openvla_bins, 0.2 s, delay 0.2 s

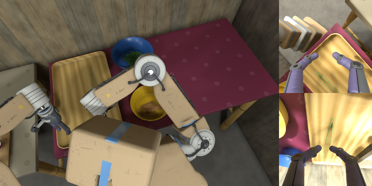R -186 47 908, -11 10 99, -92 36 -14, 20, tips 0 -19 146, 0 18 146. L -343 169 853, 14 66 74, -88 -25 39, 36, tips 0 27 146, 0 -26 147. Base. Camera 949, -6 -48 -88

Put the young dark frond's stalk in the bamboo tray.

128 129 128 128 128 128 41 128 128 128 128 128 128 128 128 128 128 128 128 74 128 128 128 128 128 128 128 128 128
